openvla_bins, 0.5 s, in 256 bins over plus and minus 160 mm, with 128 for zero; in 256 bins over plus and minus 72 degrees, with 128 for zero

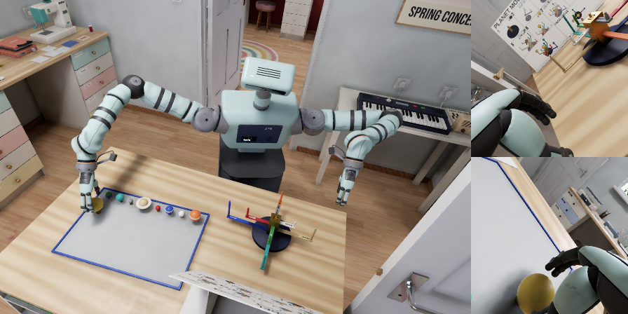R -495 153 1001, -6 74 67, -1 67 -74, 63, tips 12 2 104, 20 77 106, 6 77 105. L 377 143 1040, -7 74 67, 24 -64 73, 44, tips 13 -11 105, 20 -67 106, 5 -68 105. Base. Camera 888, 7 -74 -67

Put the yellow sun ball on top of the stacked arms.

127 136 135 128 128 128 199 128 128 128 128 128 128 128 128 128 128 128 128 128 128 128 140 128 128 128 128 128 128 128 128 128 128 128 128
